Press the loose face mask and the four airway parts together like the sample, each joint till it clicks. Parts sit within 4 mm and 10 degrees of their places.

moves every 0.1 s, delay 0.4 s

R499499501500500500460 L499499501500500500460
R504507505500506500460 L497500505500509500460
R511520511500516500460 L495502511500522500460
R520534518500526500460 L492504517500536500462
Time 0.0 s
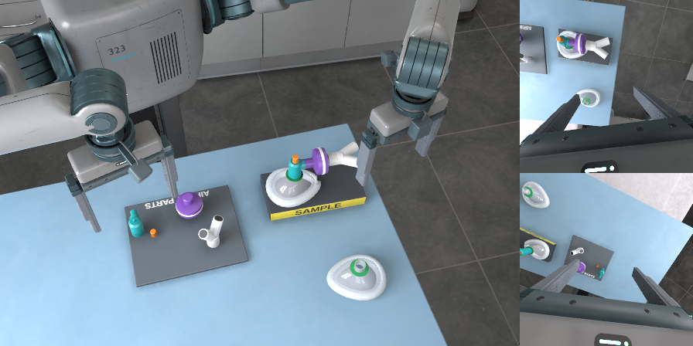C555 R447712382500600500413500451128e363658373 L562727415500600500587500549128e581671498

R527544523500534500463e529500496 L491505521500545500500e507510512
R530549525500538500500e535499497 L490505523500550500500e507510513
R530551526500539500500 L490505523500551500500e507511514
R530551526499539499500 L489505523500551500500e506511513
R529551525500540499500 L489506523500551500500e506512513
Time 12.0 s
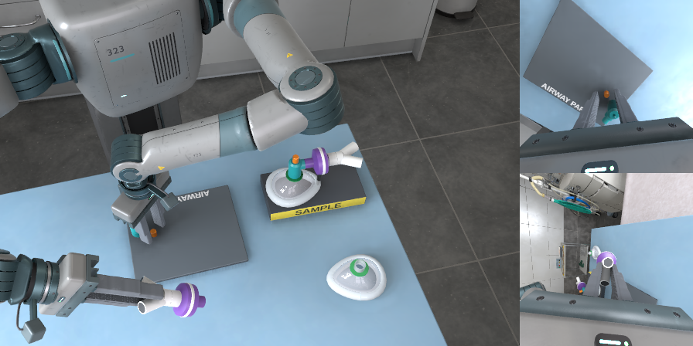C555 R456732352581557513443582491021e323699375 L442780409500600500450500413037e522689426

hold
hold
hold
hold
L500483501500502500500
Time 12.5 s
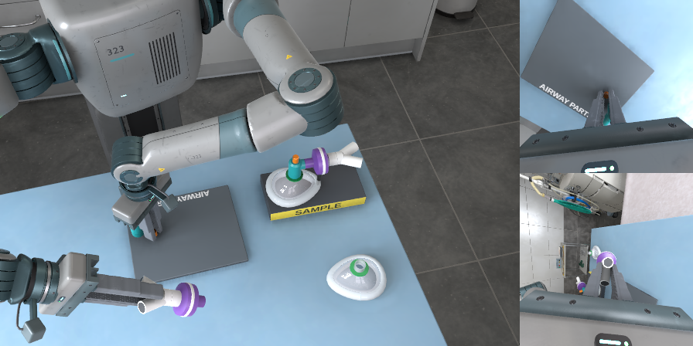C555 R456732352581557513443582491021e323699375 L442781409500600500450500413012e522690426

L500467501500507500500
L499457501500520500500
L497459503500534500500
L489468505500545500500e493490500
L482476505500548500500e485495496
L477489506500542500500e481500493
L478500505500533500500e481509491
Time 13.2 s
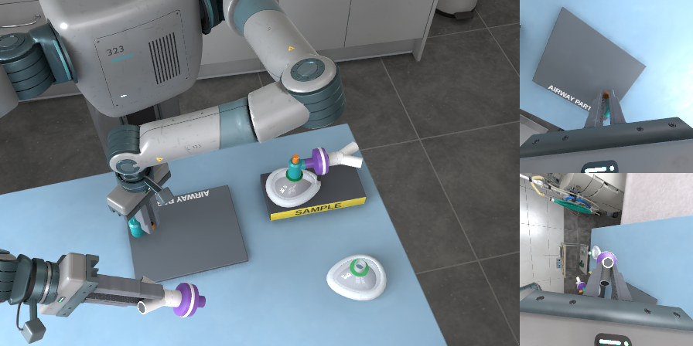C555 R456732352581557513443582491021e323699375 L441773409500600500443500418012e522686427

L486504505500521500500e489508494
L493503503
hold
L500500502
R500498502
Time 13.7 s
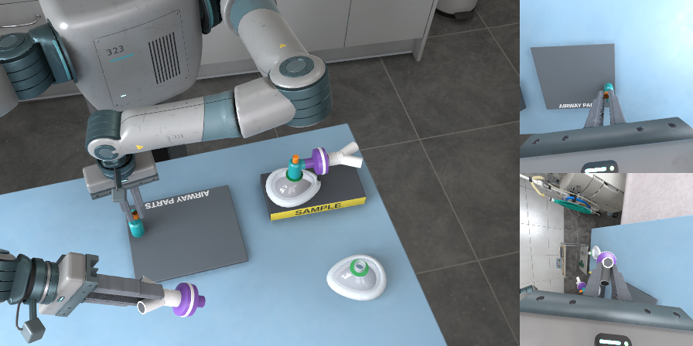C555 R456732352581557513443582491021e323699375 L434764411500600501405501468012e517683426

hold
hold
hold
L501500501499500501500
L501502501
L501506501
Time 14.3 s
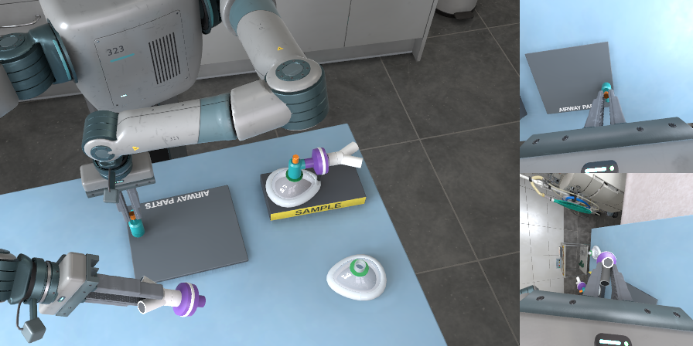C555 R456732352581557513443582491021e323699375 L433765411500600501404500474012e515685425

L501511502
L500513502
L500514502499500500500
L500515501
L500515501
L500516501
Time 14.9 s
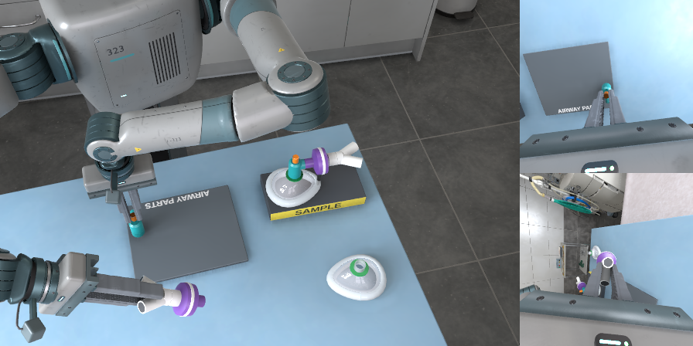C555 R456732352581557513443582491021e323699375 L433767411499600500404499474012e516686425

L500514501
L500502501
L500490501
L500487501
hold
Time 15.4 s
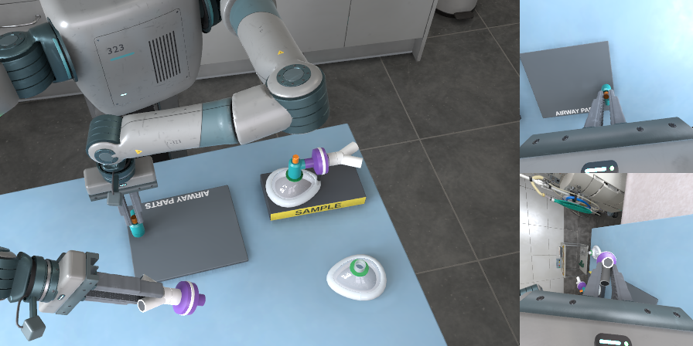C555 R456732353581557513443582491021e323699375 L433770411499600498404499474012e516688424

hold
hold
hold
L501499501
hold
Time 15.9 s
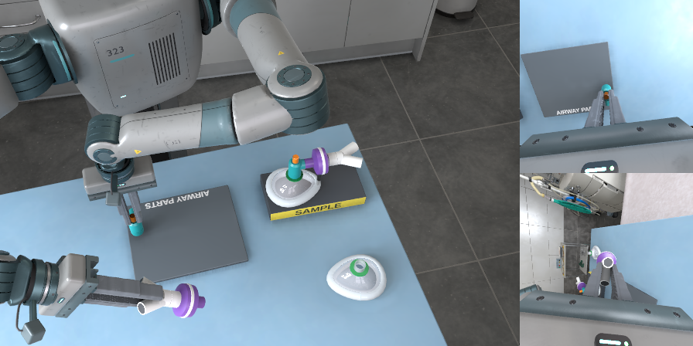C555 R456732352581557513443582491021e323699375 L433767411499600499404499474012e516687425

hold
L501499502
hold
hold
L501506502
L501512502
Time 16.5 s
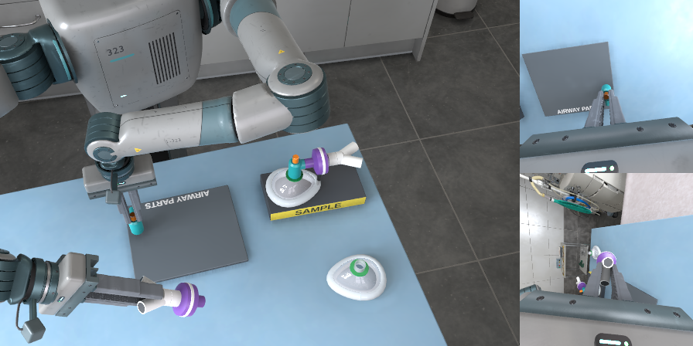C555 R456732352581557513443582491021e323699375 L433767411499600499404499474012e516686425

L500512502
L500506501500500500540
hold
hold
hold
L500501501
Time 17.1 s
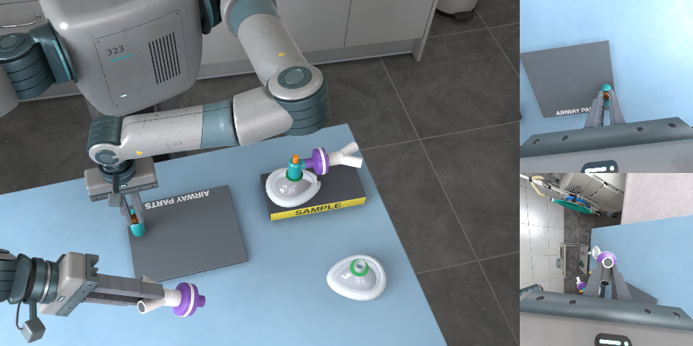C555 R456732352581557513443582491021e323699375 L433770411499600499404499474012e516688424

L500509501500499500500
L500517502
L500521502501499500500e497512497
L500519502
L501512501
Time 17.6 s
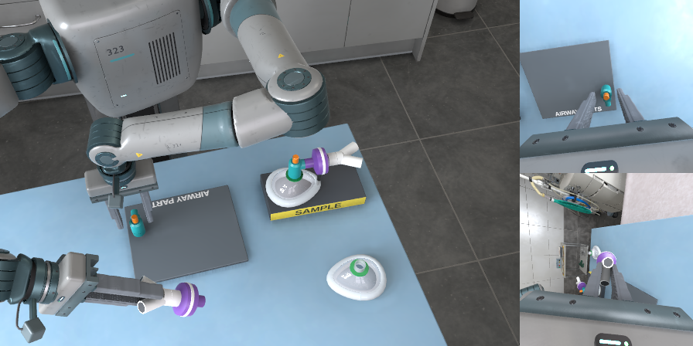C555 R456732352581557513443582491021e323699375 L433771411500600499404499474052e516689424

hold
hold
L500499502500500500460
L500499501500500500460
L500499501500500500466
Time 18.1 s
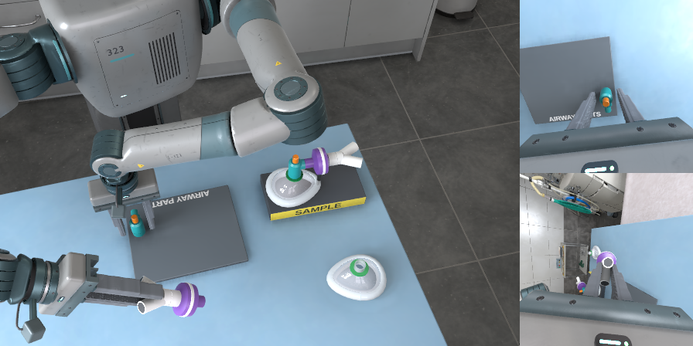C555 R456732352581557513443582491021e323699375 L433778411500600501404500473052e515693423

hold
hold
hold
L515491496503491501500
L531484490507482503500
L546477483510472505500
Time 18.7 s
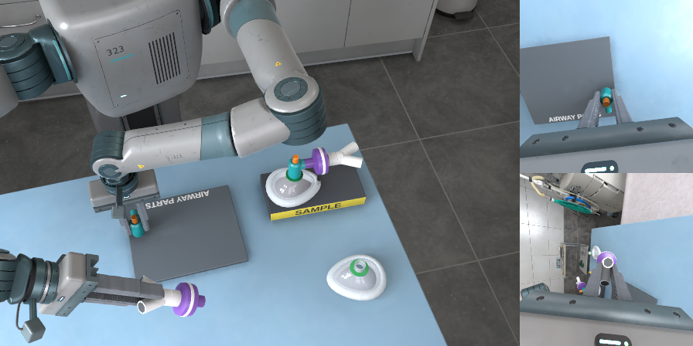C555 R456732352581557513443582491021e323699375 L433778411500600501404500473026e515693423

L553476481512468507500
L555476479512465508500
L554478478512465509500e553506528
L553480478511465510500e552507531
R501499504 L553482477510465511500e549510532
R507500513 L553485476508466512500e547511534
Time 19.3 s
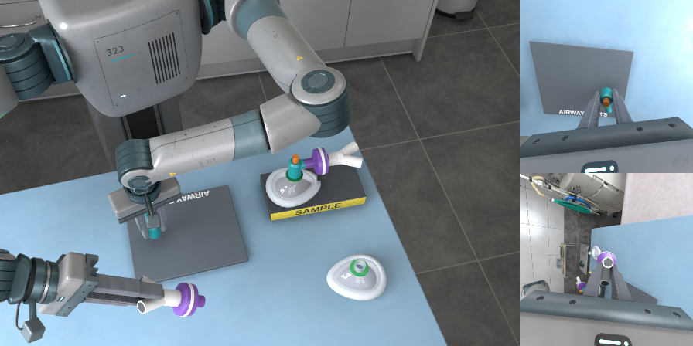C555 R456732352581557513443582491021e323699375 L445772406493599509414499448026e529693428

R515502525 L552487476506466513500
R523503538 L552489476505467513500
R528504545e516490492 L551491475503468513500
R531506548e520487490 L550493475502469513500
R531508545e523486489 L548495475501470512500
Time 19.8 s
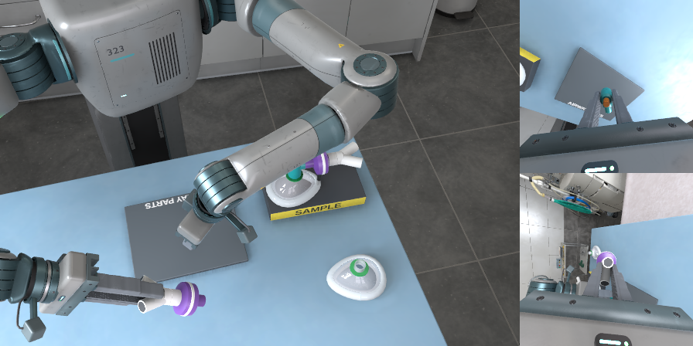C555 R456732353581557513443582491021e323699375 L468764396471594516451500413026e551696442

R529509537 L543496478500473511500
R524509526 L535497481500478509500
R516506515 L522498488499486506500
L511498494
hold
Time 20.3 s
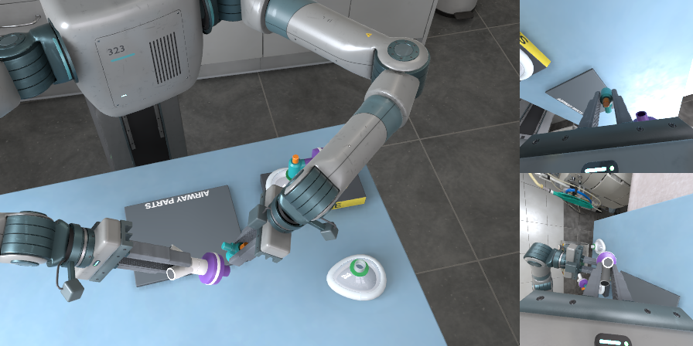C555 R468735370581558513443582491021e329695373 L489761386449586502496500400026e567702457

hold
hold
hold
hold
hold
